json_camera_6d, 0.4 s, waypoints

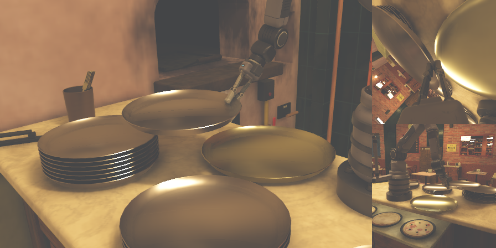R 122 -64 1000, -54 84 0, 77 49 40, 5. Camera 420, -5 -94 -33
{"arm": {"position": [0.122, -0.064, 1.000], "rotation": [-0.337, -0.218, 0.916, 0.772, 0.493, 0.401], "gripper": 0.005}}

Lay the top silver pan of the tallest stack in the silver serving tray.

{"arm": {"position": [0.281, -0.048, 1.035], "rotation": [-0.553, -0.158, 0.818, 0.705, 0.435, 0.560], "gripper": 0.000}}
